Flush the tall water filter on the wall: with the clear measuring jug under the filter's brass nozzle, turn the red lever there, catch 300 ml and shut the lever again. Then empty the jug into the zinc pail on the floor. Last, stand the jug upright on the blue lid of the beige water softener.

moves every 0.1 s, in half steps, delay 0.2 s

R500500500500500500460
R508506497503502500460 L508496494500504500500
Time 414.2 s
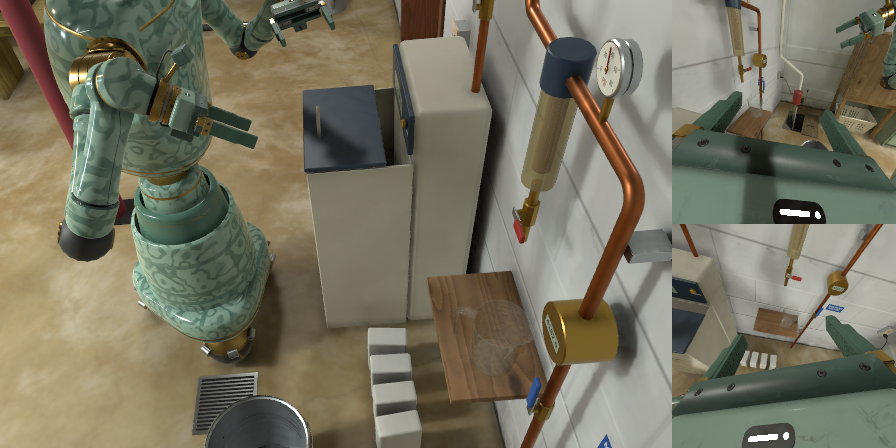C547 R457651443586550501524460411110e379685422 L474671561531506405405513470110e420721643

R523518491508506500460 L521494484500508503500
R544538481518510501487 L545490469501516504500
R566556473530514501500 L568484454500526506500
R583570467535520501500e540558537 L582466449501528507500
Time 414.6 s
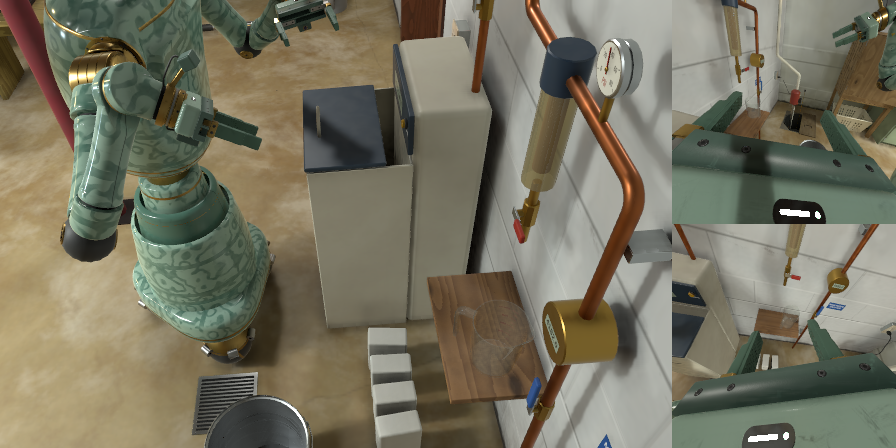C547 R460654442586550501522464409061e379687423 L478670558526507404404511475110e423720642

R593580463538522501500e550562544 L583442450503524508500
R596584463541524501500e555560549 L563410464503510506500
R597586464541526501500e558554552 L534386486504492504500
R597584475537526503500e564544555 L513370501504480504500
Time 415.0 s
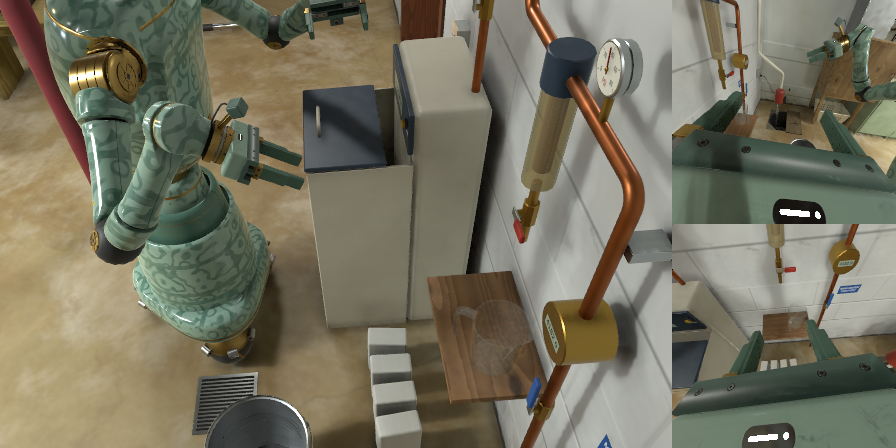C547 R478670435586551502509490401061e387697429 L494661548507509401400506493110e446709634

R598586490530528504500e567538558 L506366508503474503500
R599588505524532507500e570532563 L511368503504474501500
R599588519518532510500e570524566 L521372496506478503500
R596584531513532510500e572516569 L532378487504482504500
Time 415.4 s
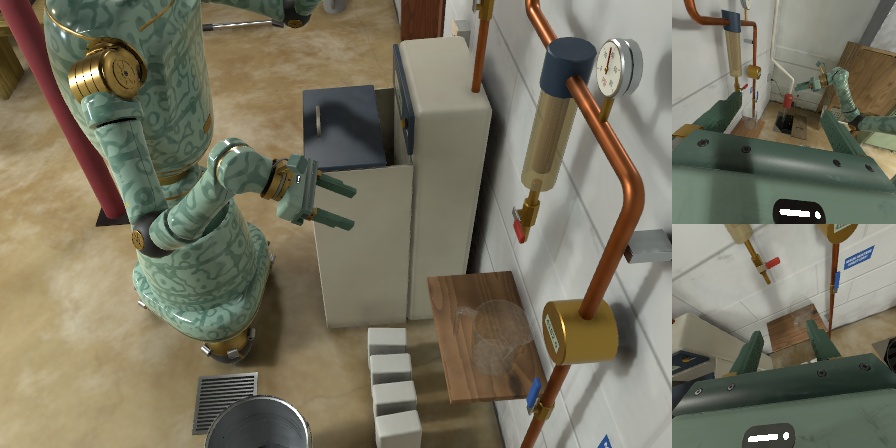C547 R502691431584555498486518403061e404708444 L498631547523513403403504478110e465686630

R596580539506532511500e575508569 L541386481506486506500
R599566533494532511500e580492565 L541402479506490506500
R606552521484530510500e582472556 L535418481504492504500
R598530507477522506500e575460541 L527442487
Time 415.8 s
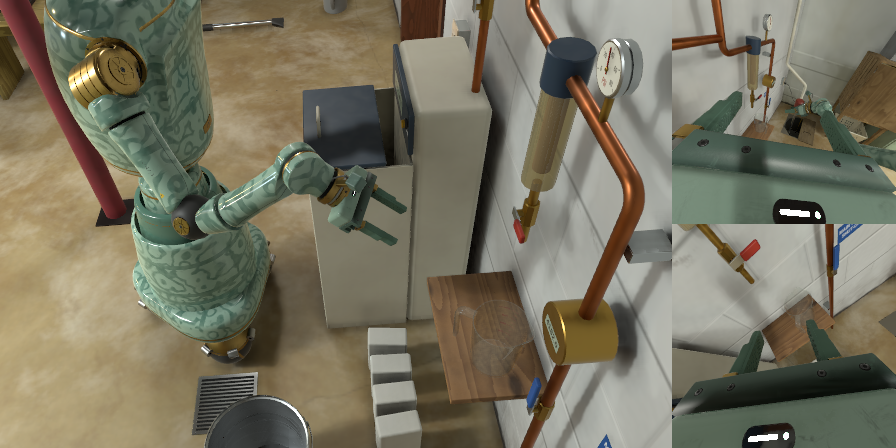C547 R521706437577562485465521409061e416710455 L505609544531518407405501469110e472667625

R582512494473516502500 L520462491501496501500
R561500490476510499500 L511478494
R538496490483506497500 L503490497
R520494491490502499500
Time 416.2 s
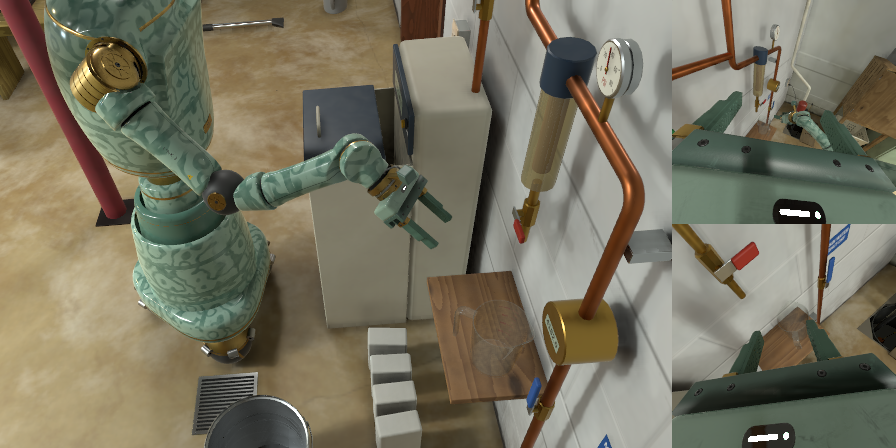C547 R542713438571560462451503413061e434701464 L510598541533521408406500466110e474650620

hold
hold
hold
hold
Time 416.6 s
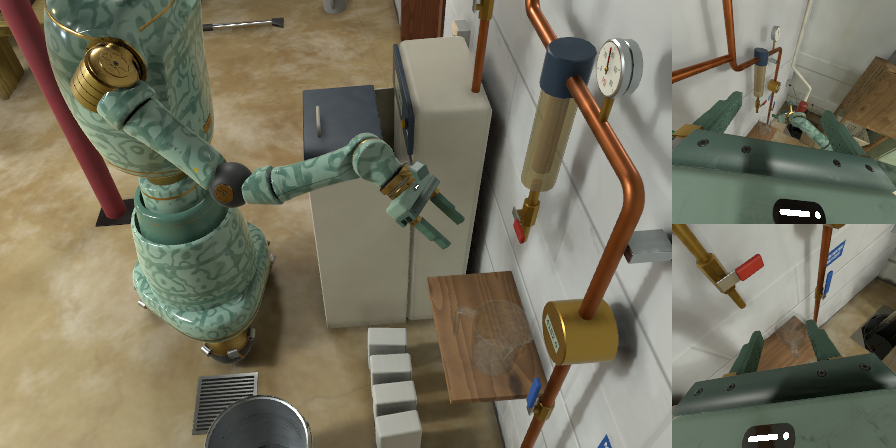C547 R544712437571558459450500413061e436699465 L511597541534521408406500466110e474650620

hold
L497498500
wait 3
R499500501 L499502501
R499510501e500512494 L501510501e503504511
R500522500e500524489 L503520500e504512518
R500532497e501534484 L503530500e509522520
R501536499e501542484 L500538500e510530518
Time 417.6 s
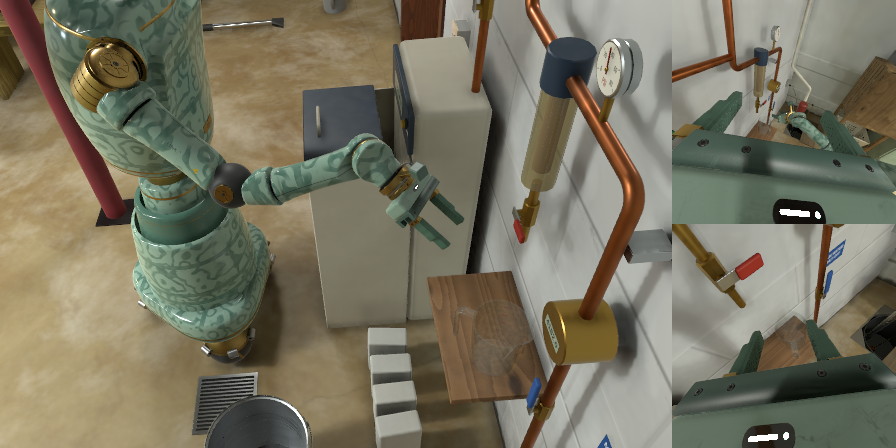C547 R544713437571557459450500413061e436700464 L510598541534521408406500466110e474650621

R499546501e501548484 L501544501500500500500e513538518
R499552501e500550483 L501552501e511544520
R500548500e501548484 L500546500e513540515
R500542500500500500500e504548487 L499540499e514538511
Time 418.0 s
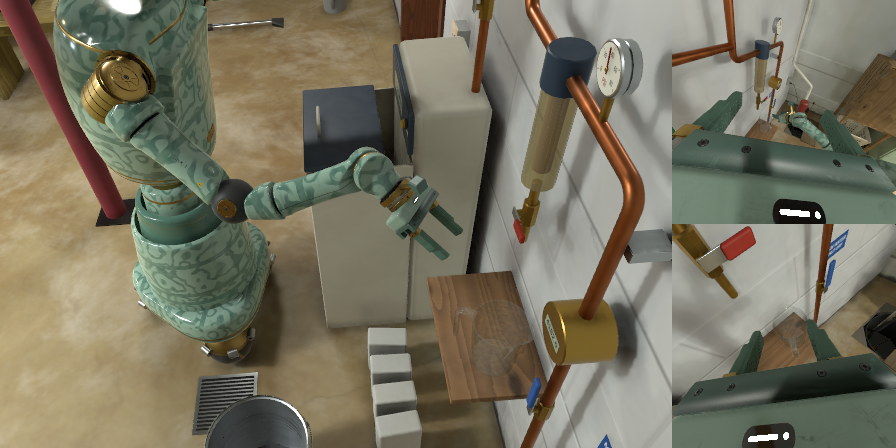C547 R544722437571558459450500413061e436708461 L511607541534521408406500466110e476657625

R499538499e506548489 L500538500e514536508
R500540500e504546487 L499540501e514538508
R500538500e504546487 L499538501500500503500e514536508
R500536500e506546489 L500536500e516534507
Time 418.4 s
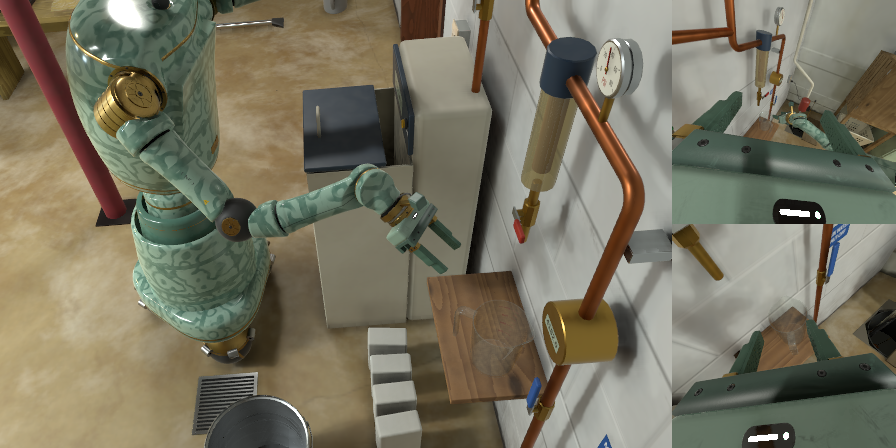C547 R544732437571558459450500413061e436719458 L512617541534521408406500465110e479666628

R497538500501500501500e506548489 L500538500e514538508
R499540501e506548489 L500540500e514540508
R500538500e506548489 L497538500e516538507
R500540500e504548487 L497540500e516538507
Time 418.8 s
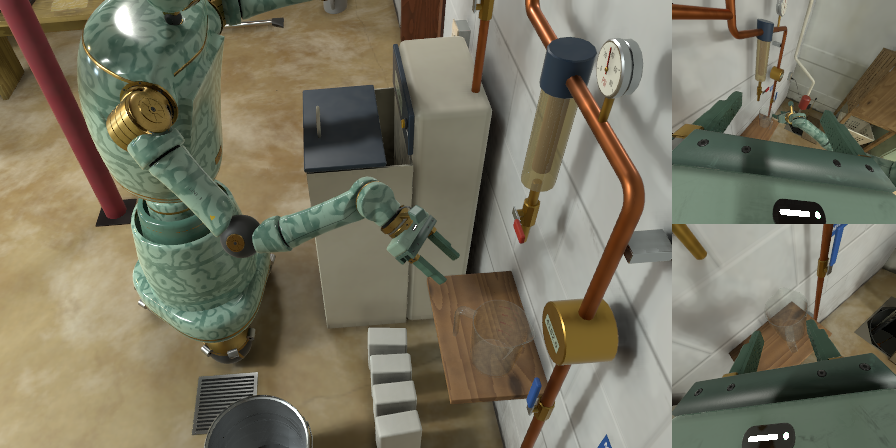C547 R544741437571558459450500413061e437729456 L512626541534521408406499465110e482674630

R499540499e504548487 L497540500e516538507
R500538500e504548487 L500538500e516536507
R500538500e504548487 L497538500e516538507
R497540500e504548487 L497540500e516540507
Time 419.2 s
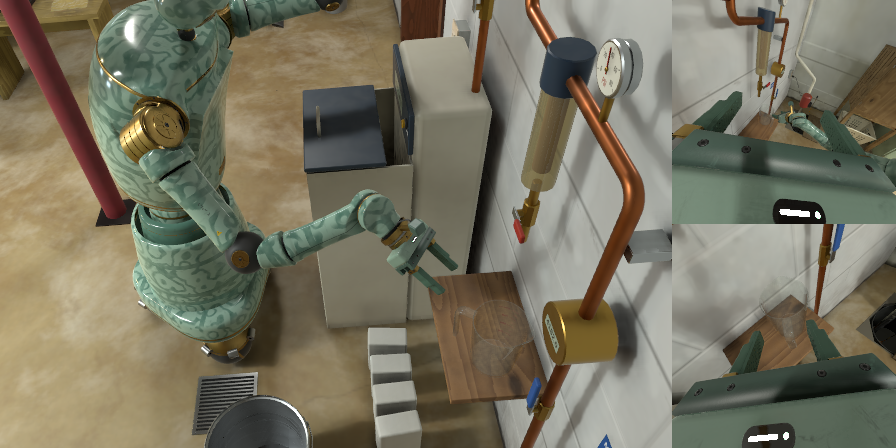C547 R545751437570559460450500413061e438742452 L512636541534521408406499465110e486684632

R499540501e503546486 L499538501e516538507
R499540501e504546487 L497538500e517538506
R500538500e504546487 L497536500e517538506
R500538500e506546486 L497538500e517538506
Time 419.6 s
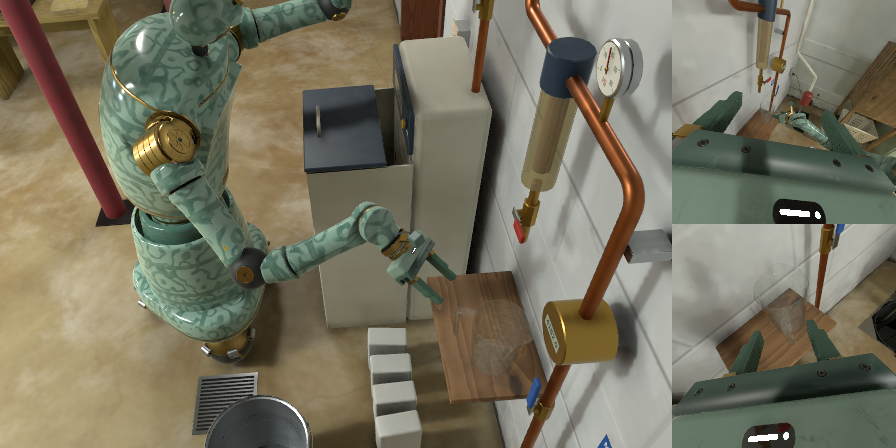C547 R544760437570559460450500413061e438752449 L512644541534521408406499465110e490692633

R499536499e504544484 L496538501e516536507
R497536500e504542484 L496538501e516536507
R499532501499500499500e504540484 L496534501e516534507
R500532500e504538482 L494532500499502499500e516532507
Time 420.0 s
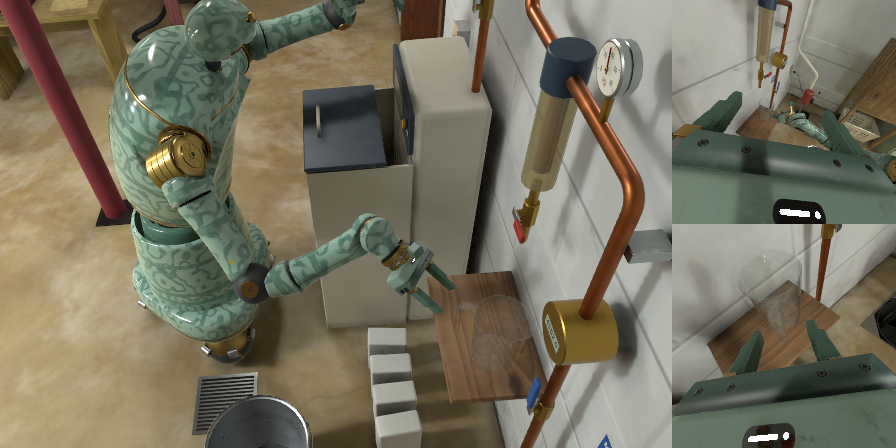C547 R544767437570559460450500413061e439760447 L512652541534522408406499465110e493698634

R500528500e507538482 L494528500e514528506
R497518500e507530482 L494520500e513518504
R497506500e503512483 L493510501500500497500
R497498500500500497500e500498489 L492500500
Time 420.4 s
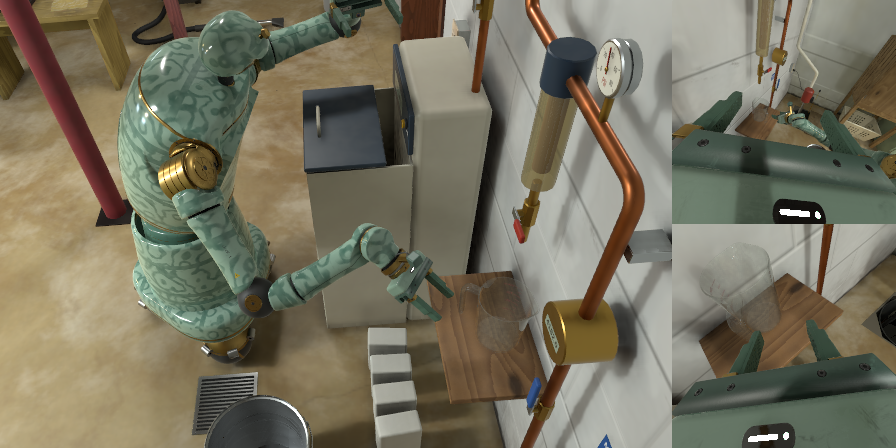C547 R544774437571558459450499413061e440768443 L511659541533521408406499466110e496705635

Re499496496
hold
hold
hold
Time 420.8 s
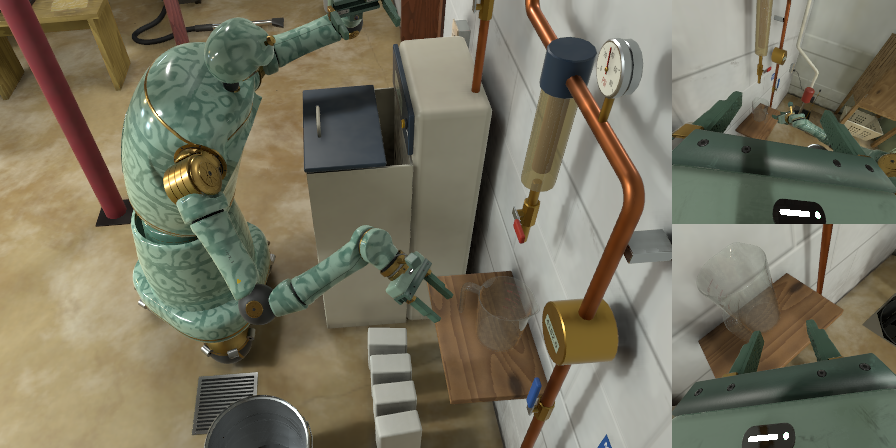C547 R544775437571557459450500413061e440769441 L510660541534520408406500466110e497706636

R504498518500502500500
R513498541500504500500
R523496565500506500500
R533498578500508500500
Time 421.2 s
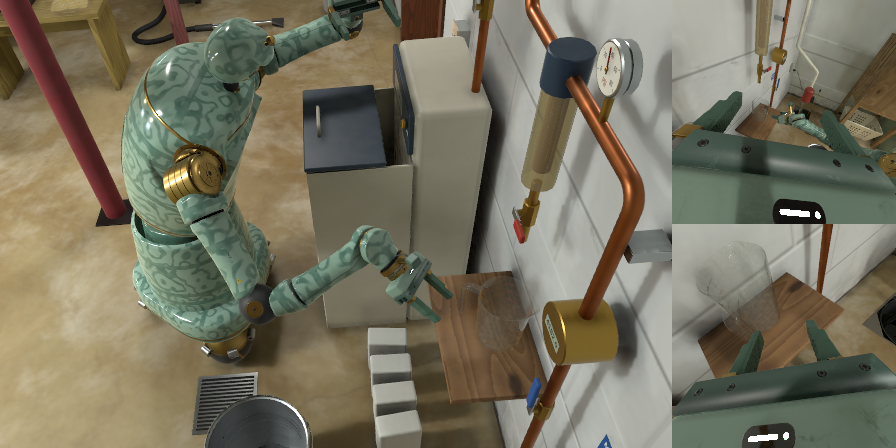C547 R544775438571557459450500413061e441770442 L510660541533521408406500466110e497706636

R548516556500508500500 L499498501
R559534520
R557540488500502500500
R547538476
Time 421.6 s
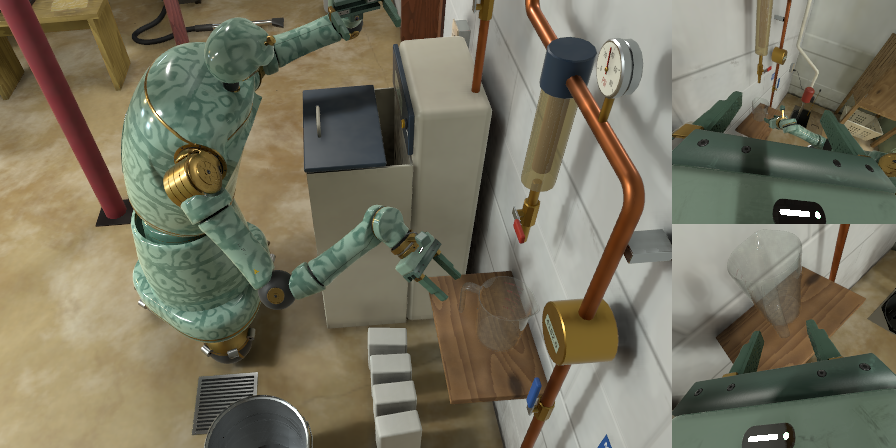C547 R554777452568557455445500416061e453770455 L510660541534521408406500466110e497706636

R535528476
R524520481
R511510489
hold
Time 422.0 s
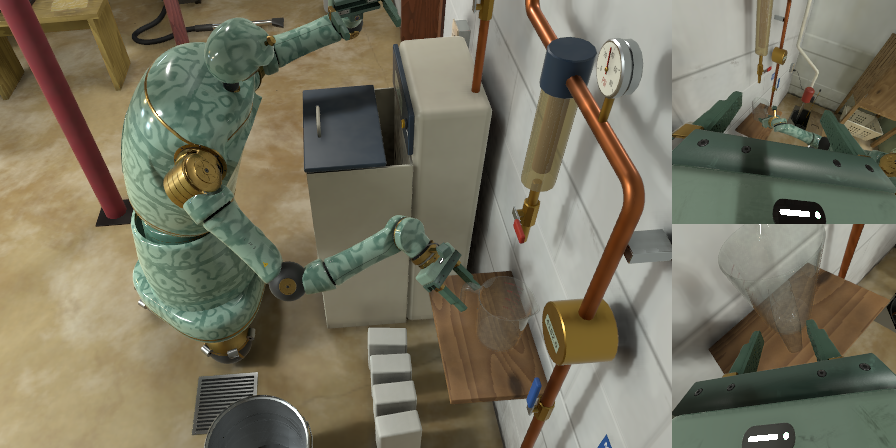C547 R563784448568558454444500417061e457767455 L510660541534521408406500466110e497706636

hold
hold
R499500499500500500460
R499498499500500500460
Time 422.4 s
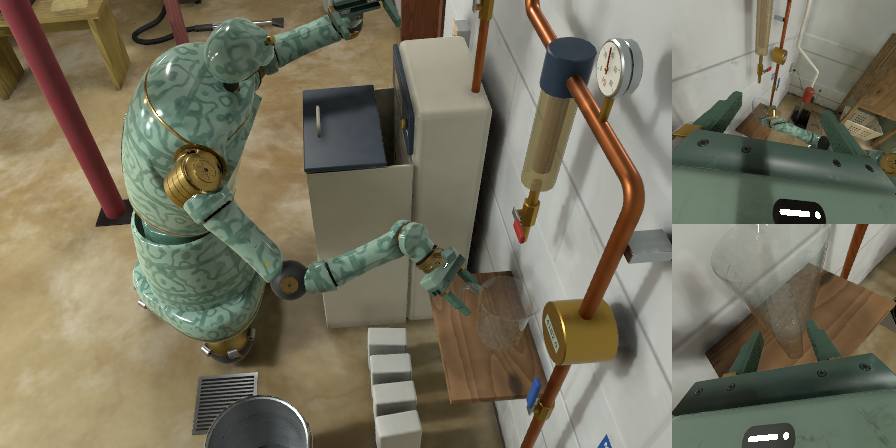C547 R564785447568557455445500417061e458767455 L510660541534521408406500466110e497706636

R497498500500500500460
R499498501500500500479
hold
hold
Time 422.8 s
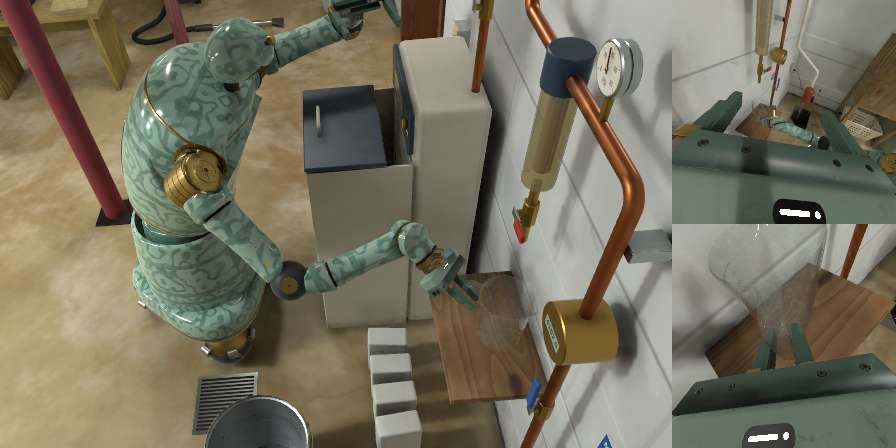C547 R564786447568558455445500417021e458767455 L510660541533521408406500466110e497706636

hold
R496490501500494500500
R494482503500490500500
R492482503500484500500
R490490507499478499500
R490498507499478499500
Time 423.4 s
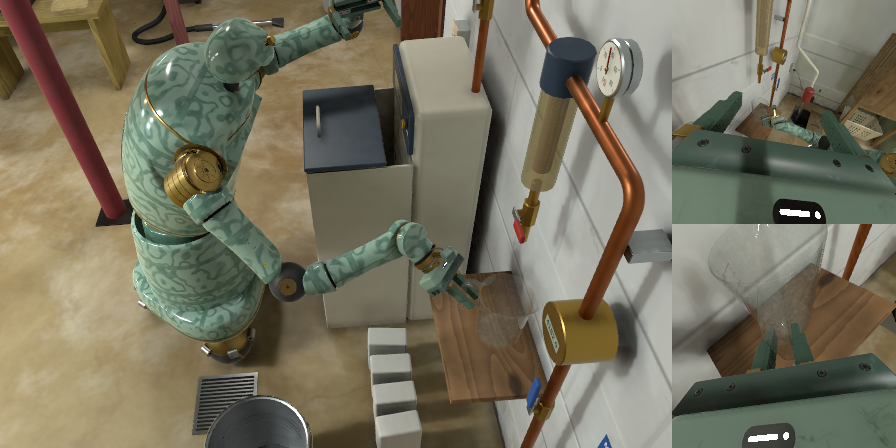C547 R564784447569558458448500415021e457766453 L510660541533521408406500466110e497706636

R490502504500482500500
R493508501500488500500
R496512501
hold
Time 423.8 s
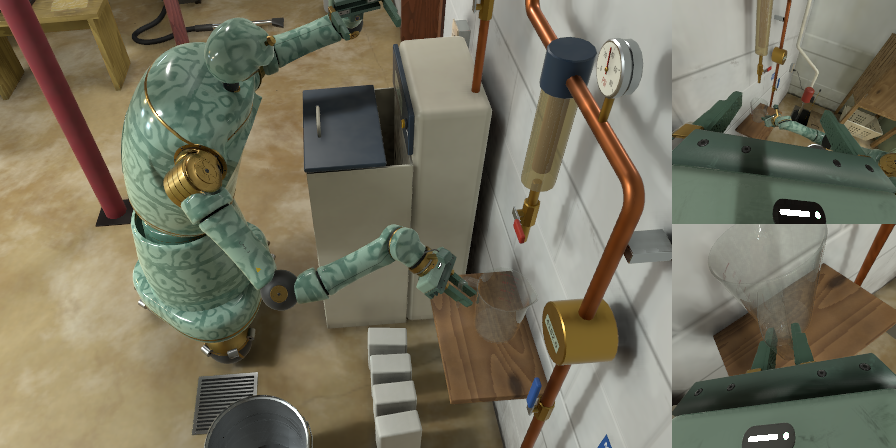C547 R562784449575558468461500408021e452766447 L510660541533521408406500466110e497706636

hold
hold
R499500501500498500529
hold
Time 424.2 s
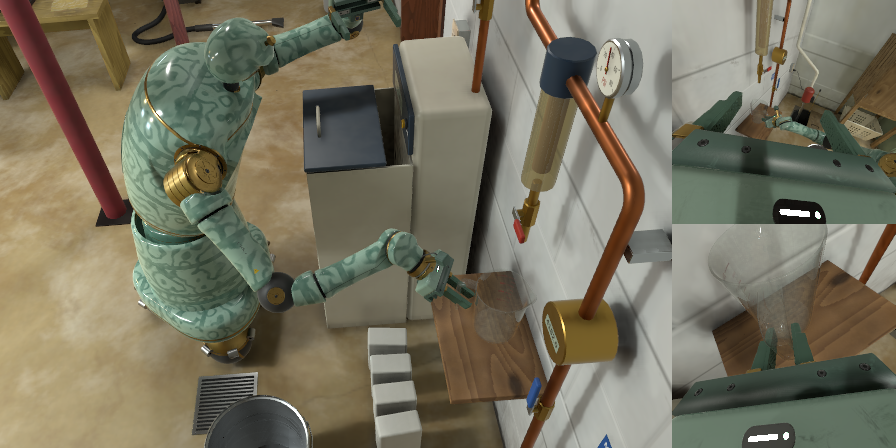C547 R561785449576558470464500407021e451766447 L510660541533521408406500466110e497706636

R500500500500500500500
hold
R496496501
R483488506
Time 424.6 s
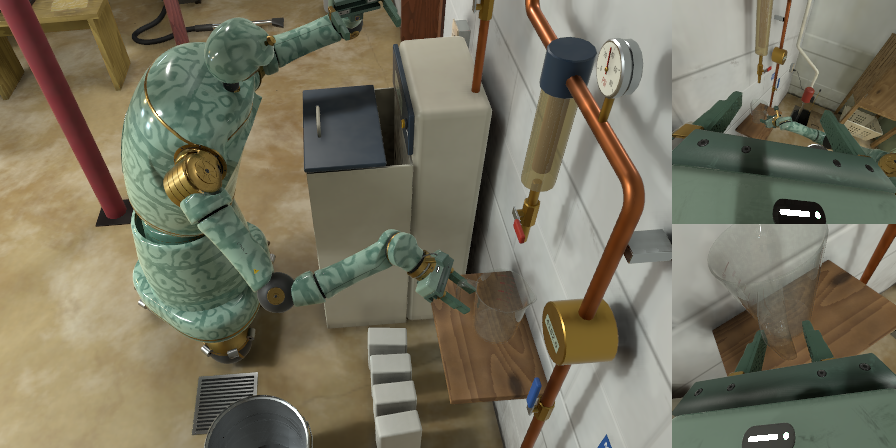C547 R562786449576558470464500407050e451766446 L510660541533521408406500466110e497706636

R470476510
R456454513507502499500
R449432512514504497500
R465416496528506494500
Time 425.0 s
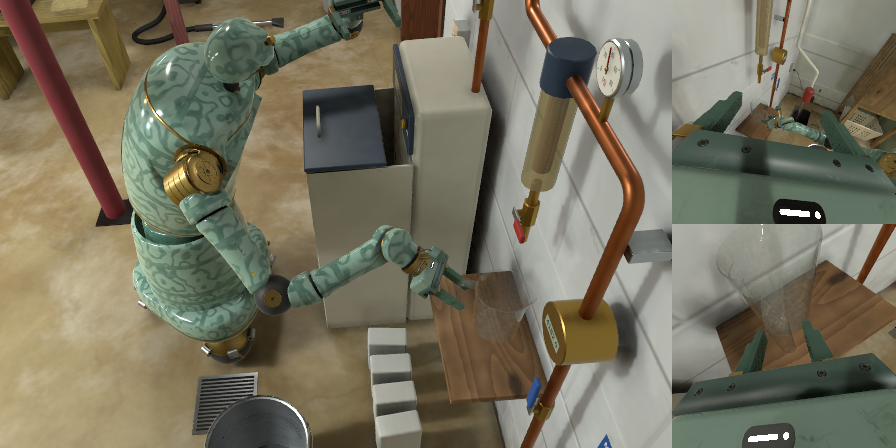C547 R557782450576558471464500407050e449767445 L510660541533521408406500466110e497706636

R489406477544510493500
R501394467554512491500e520470489
R503386463558514490500e527466490
R505382460561514487500e532458490
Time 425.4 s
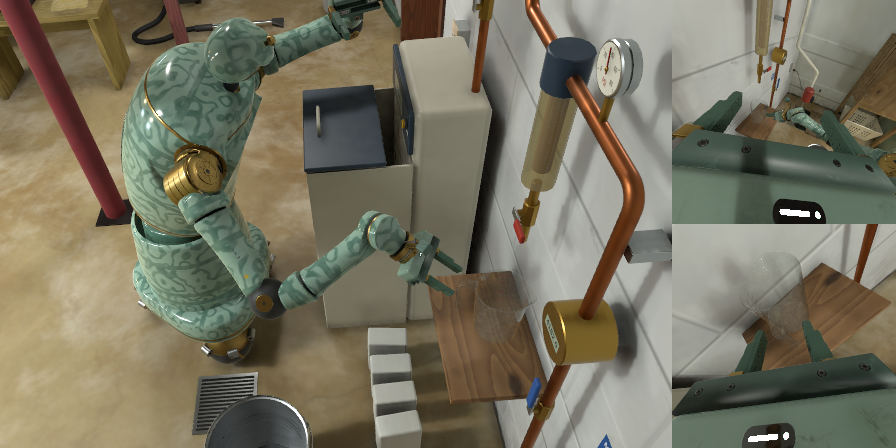C547 R552764448577560481459524412050e447765441 L510660541533521408406500466110e497706636

R511382460561514487500
R514382460559514488500
R517382460559514488500
R520388460557514488500
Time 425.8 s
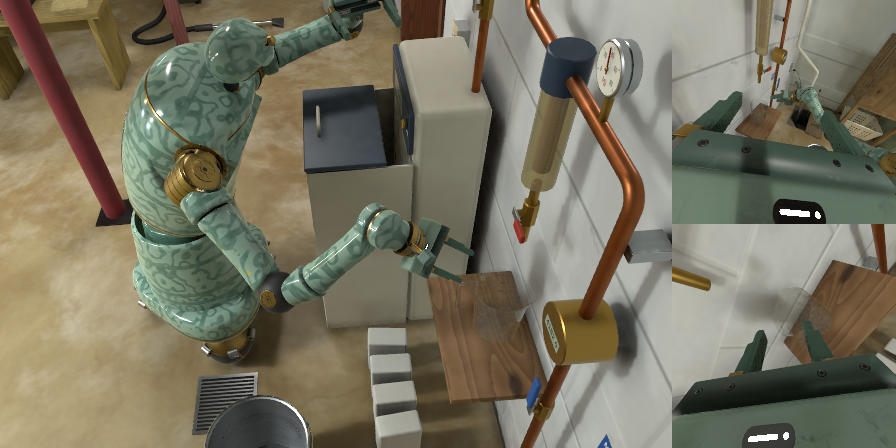C547 R554740440581558499455563437050e453756439 L510660541533521408406500466110e497706636

R521392462552512490500
R518404467545512491500e534438508
R515416470540510491500
R513434476532508493500
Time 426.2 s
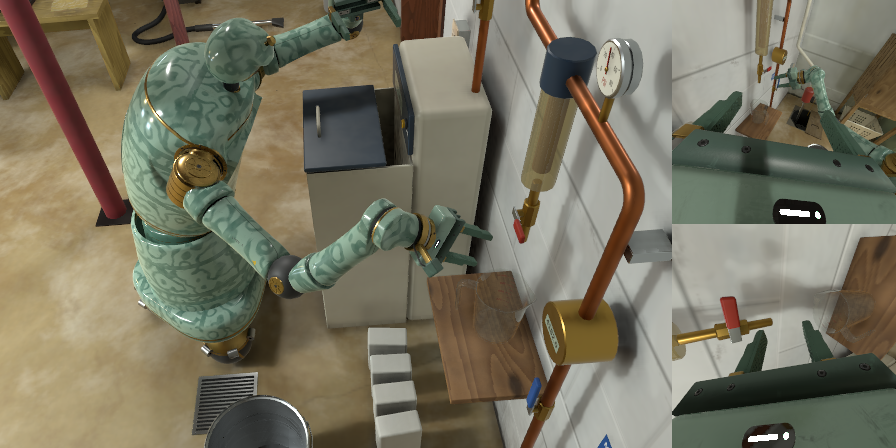C547 R558717431586550514455585471050e461742438 L510660541534521408406500466110e497706636

R511448480525508494500
R507462487518506496500
R503472492511504497500
R501486496506502497500
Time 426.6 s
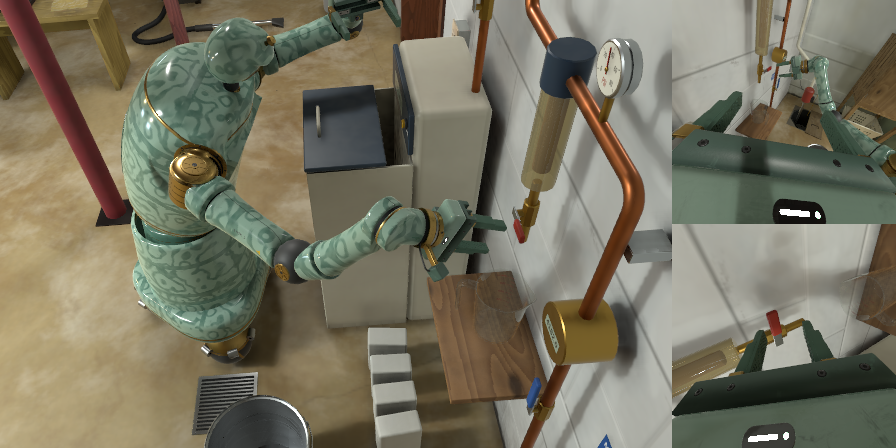C547 R562704427589542519458591494050e466731439 L510660541533521408406500466110e497706636

R500494500501500499500
hold
R497498500
R500500500
R510504504501496499500
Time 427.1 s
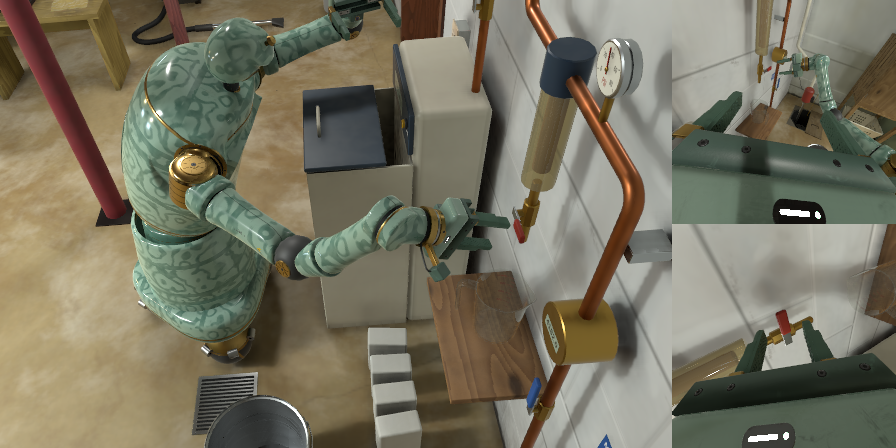C547 R562701426589541520459591498050e467728439 L510660541533521408406500466110e497706636

R523508508504492499500
R540512514506488497500
R552516515506486494500
R551518517504488496500
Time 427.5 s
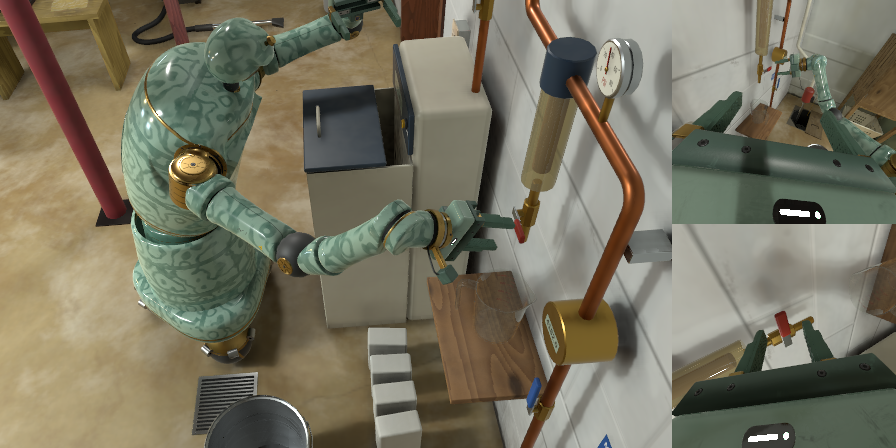C547 R566703427589539524460592498050e468727441 L510660541533521408406500466110e497706636

R544516515503494497500
R533510513
R523508508
R510504504
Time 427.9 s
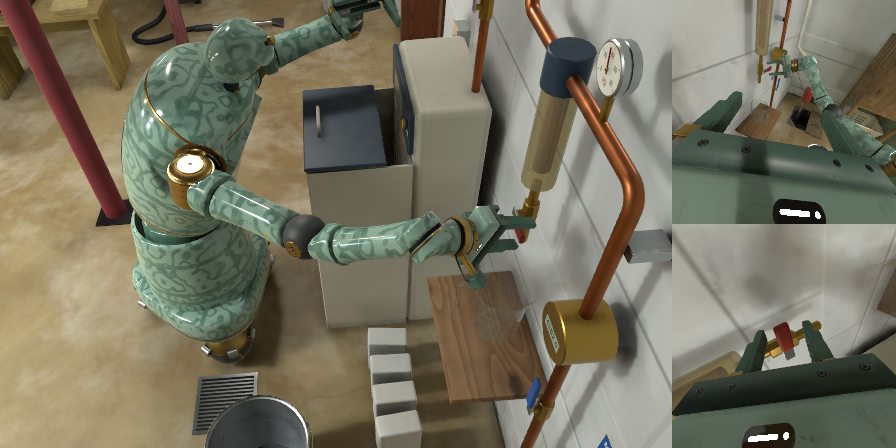C547 R576707430587536532462593498050e472719445 L510660541534521408406500466110e497706636

hold
hold
hold
R500498500500500500460
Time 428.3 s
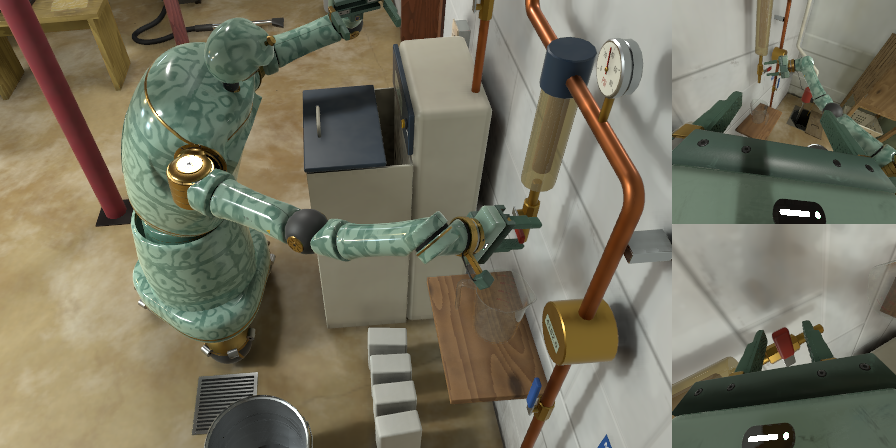C547 R578708431588536532462593498050e473717447 L510660541533521408406500466110e497706636

R500496500500500500460
R497496500500500500460
R497498500500500500478
hold
hold
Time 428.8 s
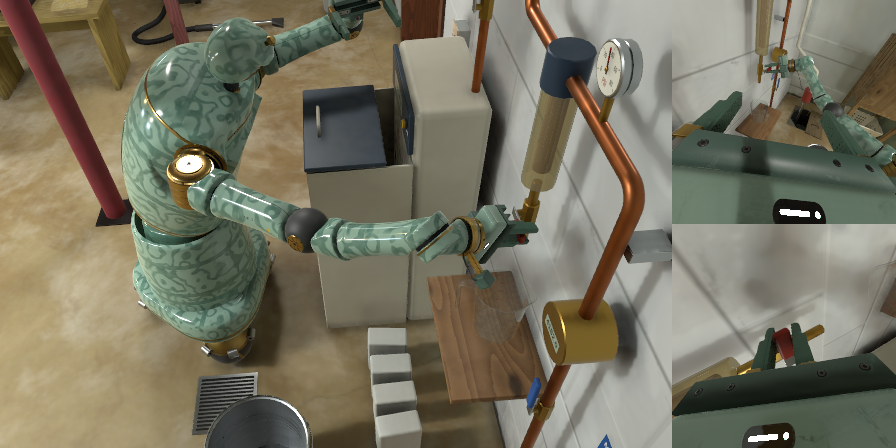C547 R579708431588536532462593498022e473716447 L511661541533521408406500466110e497706636

hold
hold
R497494500494500500500
R497488500484500499500
R497482500470500499500
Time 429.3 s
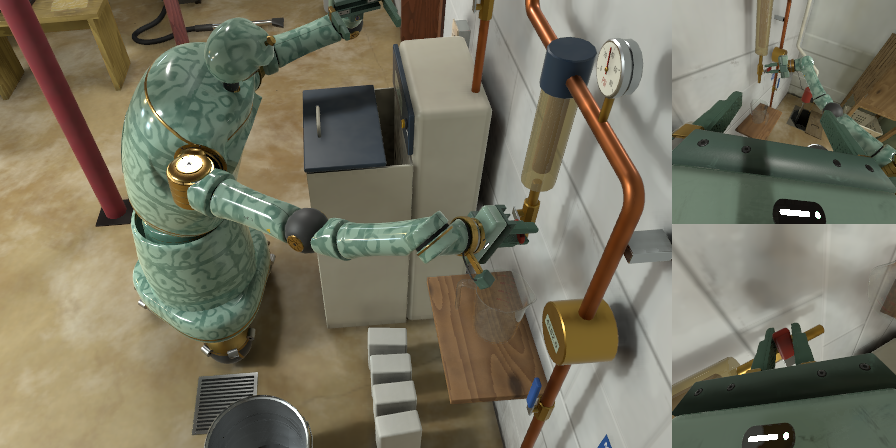C547 R579708431588536532462593498022e473716447 L510660541533521408406500466110e497706636

R497472500459500499500
R497468503453500499500
R497466506452500500500
R496464510452500500500
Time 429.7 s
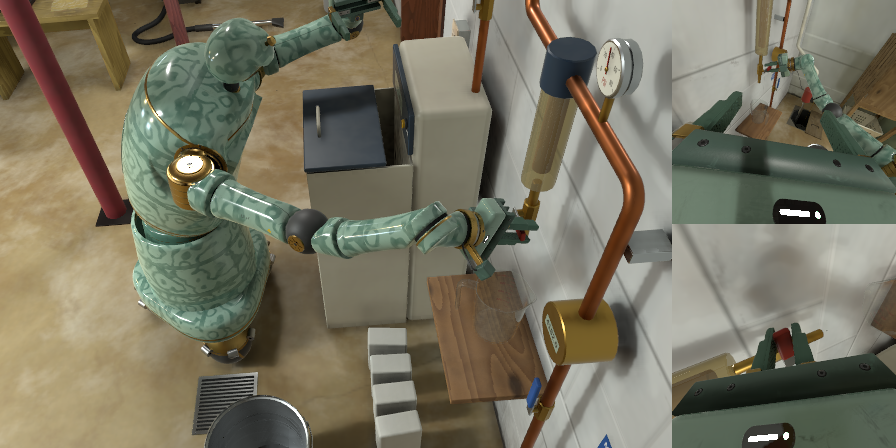C547 R579706431588540525463591483022e473717447 L511661541533521408406500466110e497706636

R496462513453500499500
R496462516453500499500
R496460518453500499500
R494462523453500499500 L496498504
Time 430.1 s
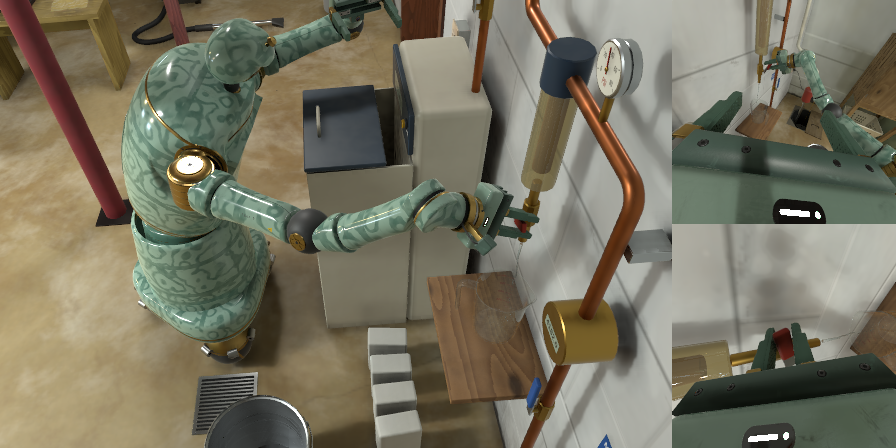C547 R579702431589545510464581454022e474717448 L511661540533521408406500466110e497706636

R496462527456500499500
R496466527467500499500 L494498506
hold
hold
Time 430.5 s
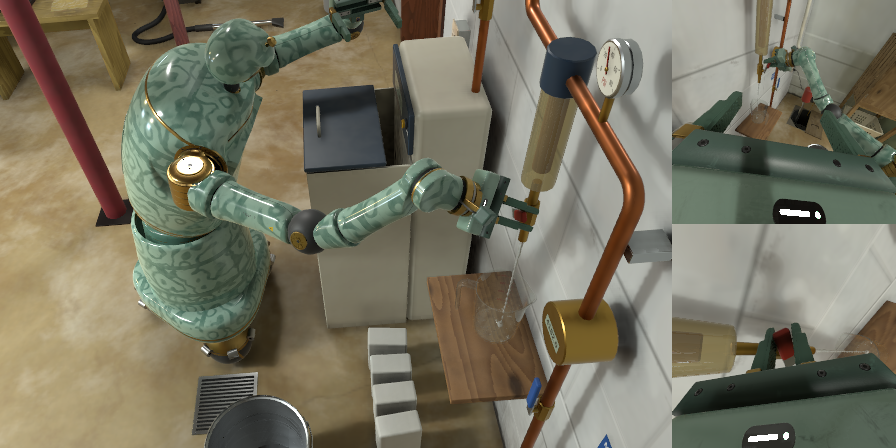C547 R579700433589546499464568435022e474717448 L511661540533521408406500466110e497706636

hold
hold
hold
hold
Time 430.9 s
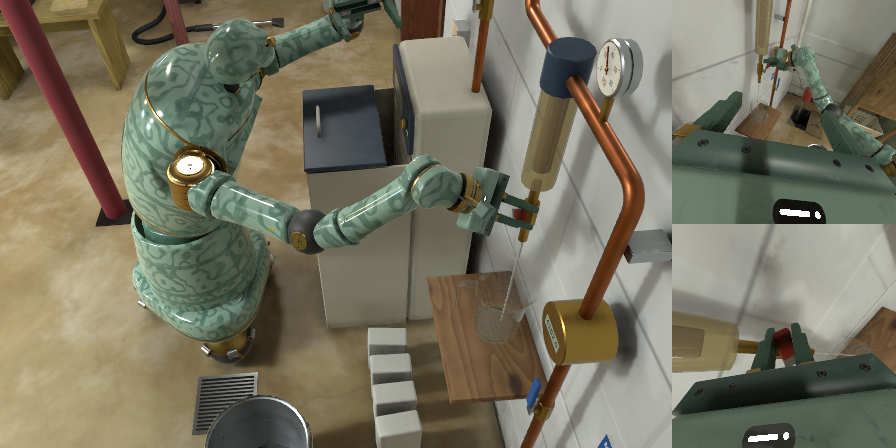C547 R579699433589546498465566434022e474718449 L511661540533521408406500466110e497706636

hold
hold
hold
hold
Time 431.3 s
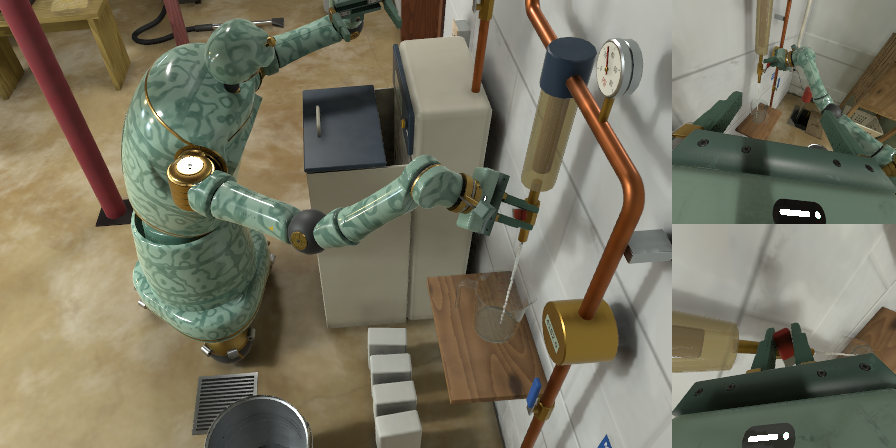C547 R579699433589546498464566433022e474718449 L511661540534521408406500466110e497706636

hold
hold
hold
hold
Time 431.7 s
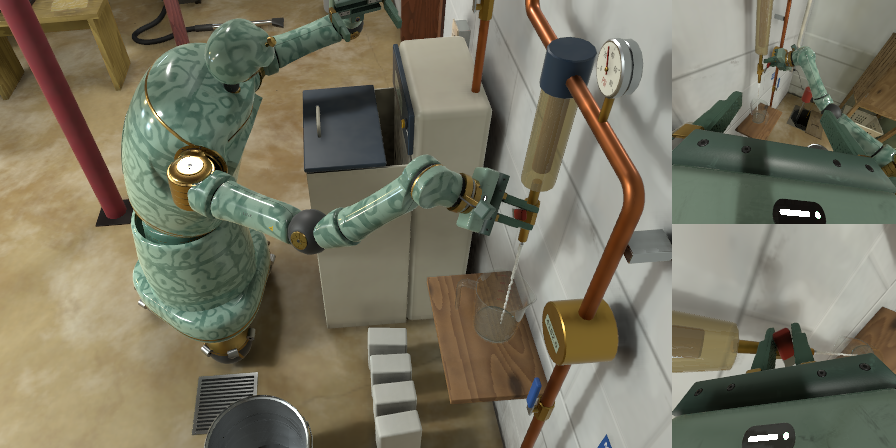C547 R579699433589546498464566433022e474718449 L511661540534521408406500466110e497706636

hold
hold
hold
hold
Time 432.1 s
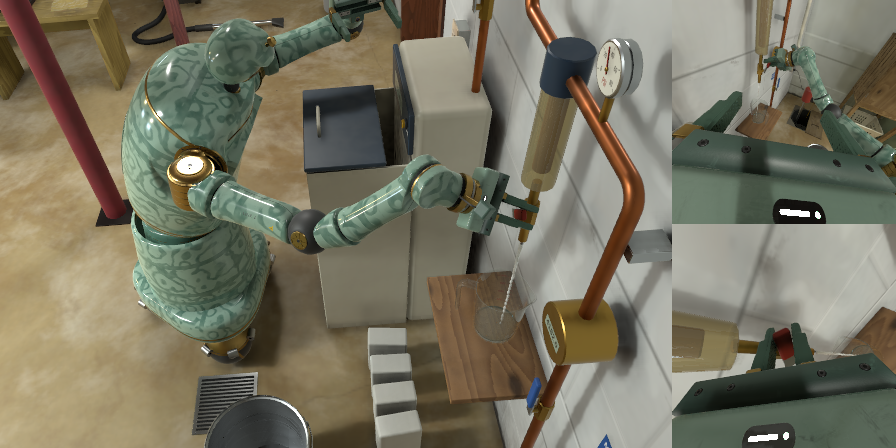C547 R579699433589546498464566433022e474718449 L511661540534521408406500466110e497706636

hold
hold
hold
hold
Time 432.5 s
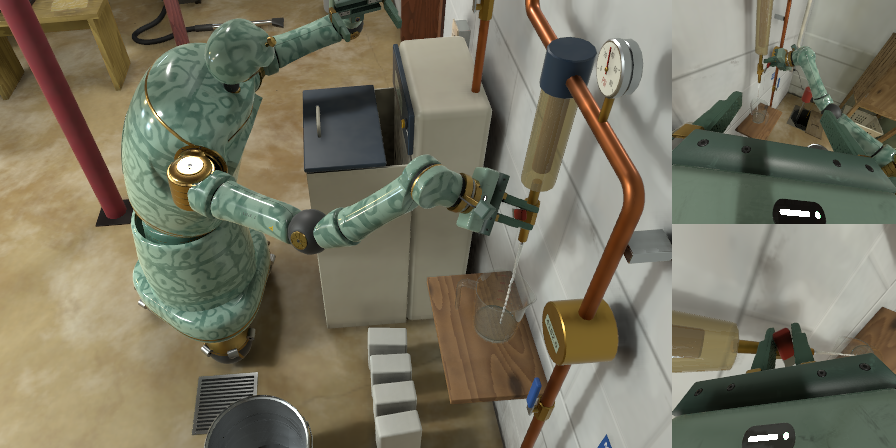C547 R579699433589546498464566433022e474718449 L511661540534521408406500466110e497706636

hold
hold
hold
hold
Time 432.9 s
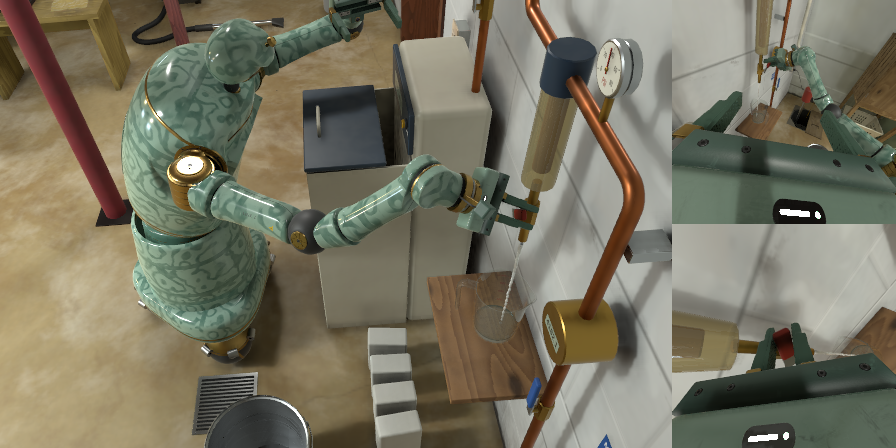C547 R579699433589546498464566433022e474718449 L511661540534521408406500466110e497706636

hold
hold
hold
hold
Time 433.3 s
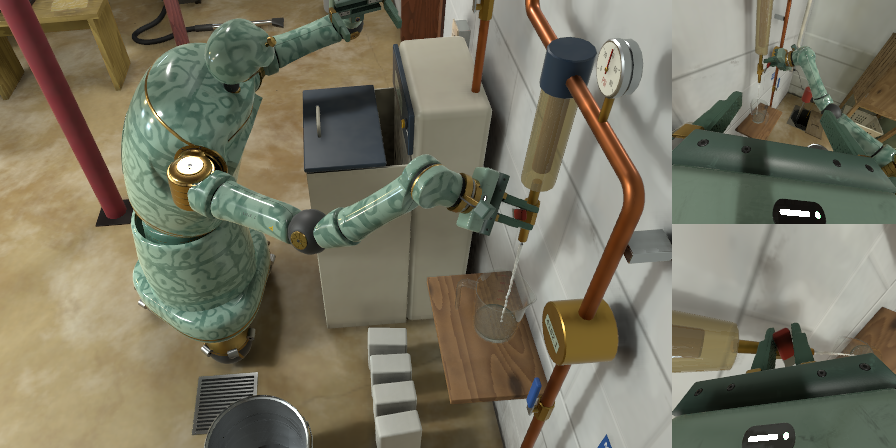C547 R579699433589546498464566433022e474718449 L511661540534521408406500466110e497706636

hold
hold
hold
hold
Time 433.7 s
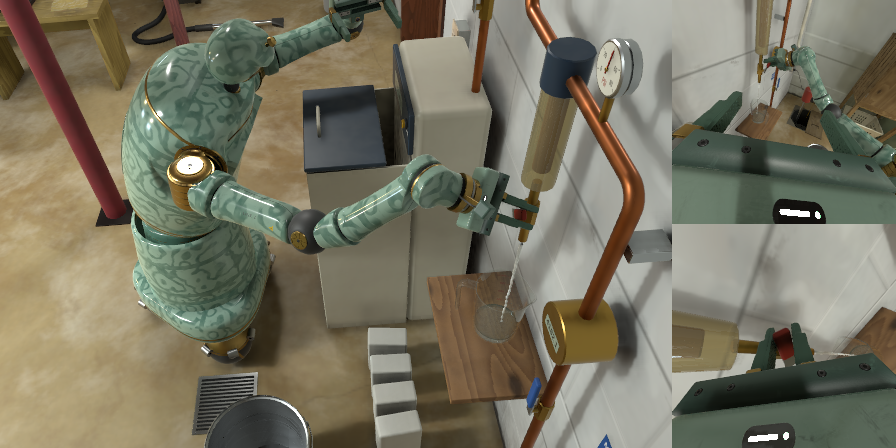C547 R579699433589546498464566433022e474718449 L511661540534521408406500466110e497706636

hold
hold
hold
hold
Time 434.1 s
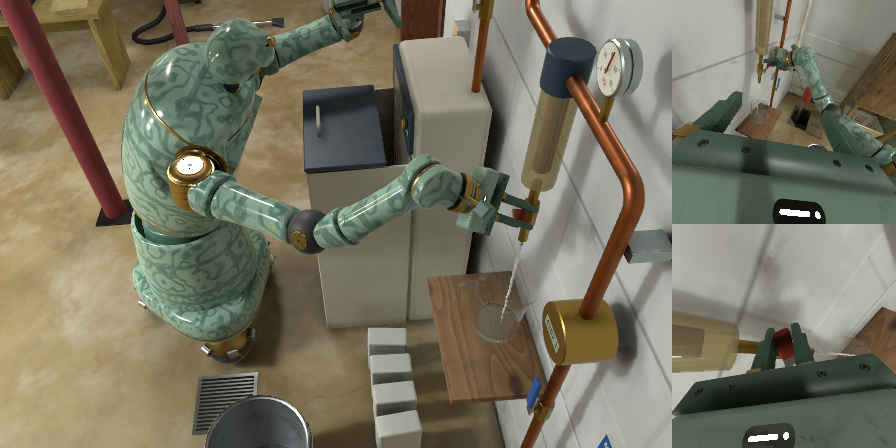C547 R579699433589546498464566433022e474717449 L511661540534521408406500466110e497706636

hold
hold
hold
hold
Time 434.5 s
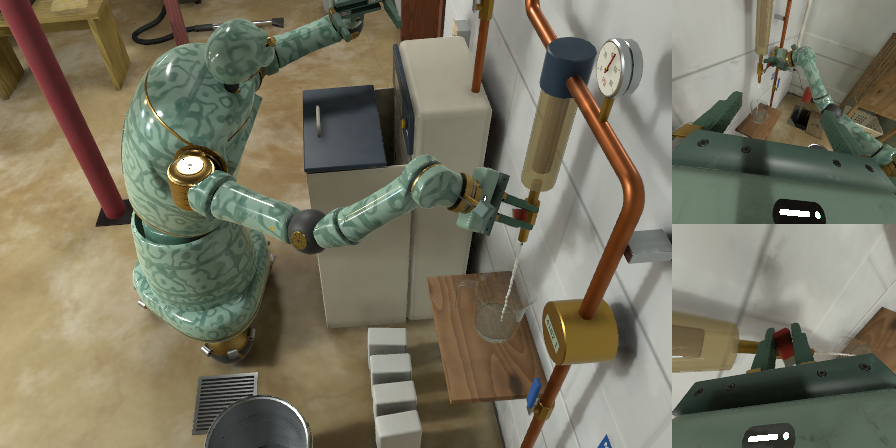C547 R579699433589546498464565433022e474717449 L511661540534521408406500466110e497706636

hold
hold
hold
hold
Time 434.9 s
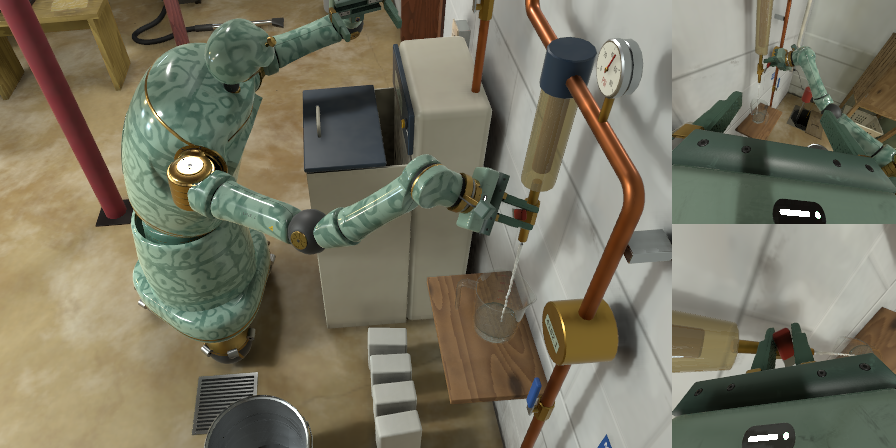C547 R579699433589546498464565433022e474717449 L511661540534521408406500466110e497706636

hold
hold
hold
hold
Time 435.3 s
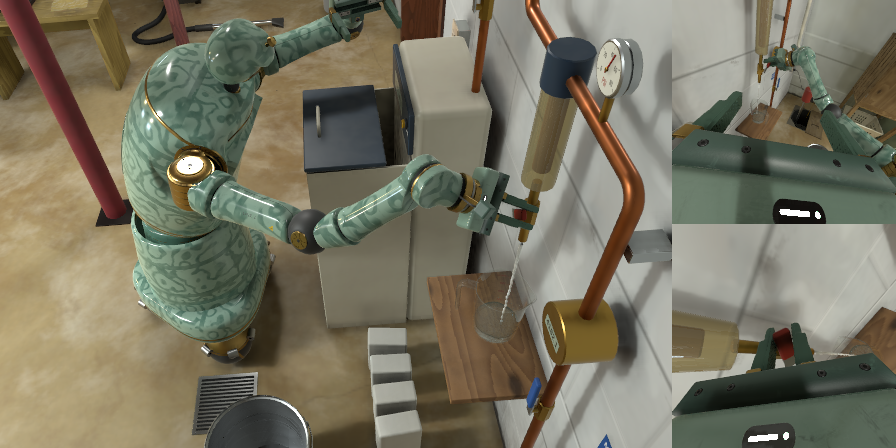C547 R579699433589546498464565433022e474717449 L511661540534521408406500466110e497706636

hold
hold
hold
hold
